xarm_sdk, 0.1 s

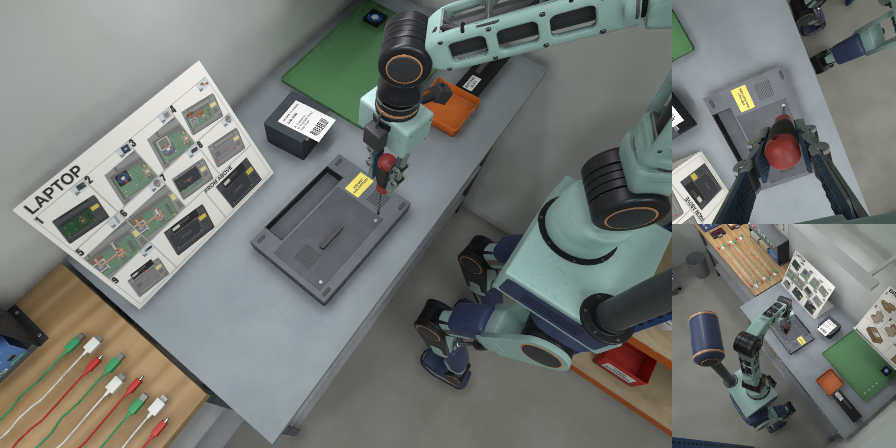R 370 177 221, 0 0 -100, -99 16 0, 31. Base. Camera 179 574 884, 27 -36 -89, -79 -61 0
arm.set_servo_cartesian([370.4, 176.7, 221.4, 180.0, -0.2, -99.1])
arm.set_gripper_position(193)
base.move(0.0, 0.0, 0.0)

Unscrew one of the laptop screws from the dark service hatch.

arm.set_servo_cartesian([369.8, 177.5, 214.4, 180.0, -0.2, -113.6])
arm.set_gripper_position(3)
base.move(-0.1, 0.2, 0.0)
